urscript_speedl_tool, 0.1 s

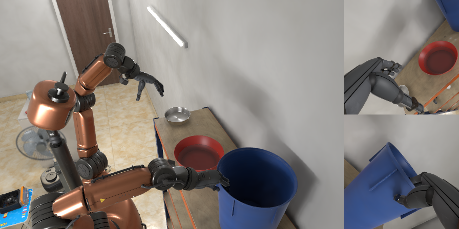R 107 668 509, 40 91 7, 90 -41 17, 2, tips 13 39 103, 18 54 105, 3 53 105, -11 55 102. L -121 538 873, 0 100 0, -96 0 -28, 81, tips 13 10 103, 18 -89 104, 3 -89 105, -11 -90 102. Camera 2393, -3 59 81, 100 6 0

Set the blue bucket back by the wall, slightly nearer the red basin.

speedl(in_tool([0.000, 0.000, 0.000, 0.00, 0.00, 0.00]), a=5) # right
rq_move(255) # right
set_thumb([0.021, 0.121, -0.100]) # right
set_index([0.000, -0.081, -0.041]) # right
set_middle([0.010, -0.059, -0.024]) # right
set_ring([0.000, -0.010, -0.009]) # right
speedl(in_tool([0.000, 0.000, 0.000, 0.00, 0.00, 0.00]), a=5) # left
rq_move(0) # left
set_thumb([0.000, 0.000, 0.000]) # left
set_index([0.000, 0.000, 0.000]) # left
set_middle([0.000, 0.000, 0.000]) # left
set_ring([0.000, 0.000, 0.000]) # left
